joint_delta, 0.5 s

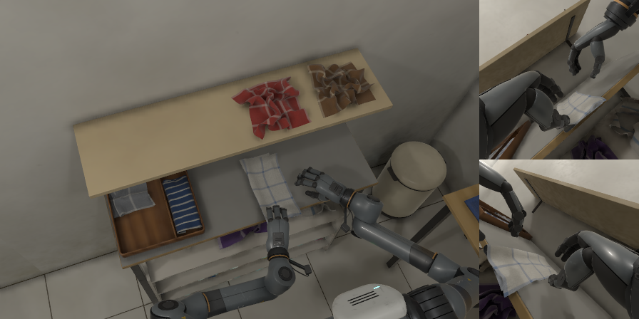R joints 0 54 -31 107 -1 5 46, 572 -177 77, 55 42 -72, 57 43 69, 41, tips 16 18 123, 26 76 124, 6 76 124, -15 76 121. L joints 45 39 -93 108 -43 -70 109, 500 -56 60, 66 -20 -73, -69 23 -69, 40, tips 16 -19 124, 26 -75 125, 6 -75 125, -15 -76 121. Torso joints 577. Base. Camera 19 290 1501, 44 -18 -88, -34 -94 3

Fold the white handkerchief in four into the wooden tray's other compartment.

R321280568558389486369502t501498500i500500500m500502500r500501500 L503544475435349608642503t500502500i500499500m500499500r500498500 B500500500
